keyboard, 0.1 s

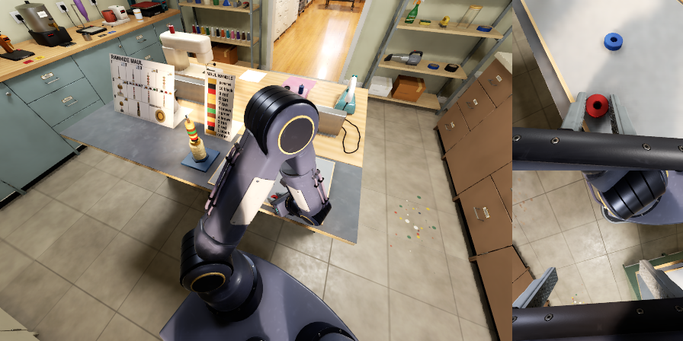R 348 303 -66, 0 100 0, -82 0 57, 110. L 70 626 369, -40 71 58, 82 0 57, 30. Camera 653, 0 78 62, 100 0 0

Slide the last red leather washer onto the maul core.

L> a1 r7 w1 x29
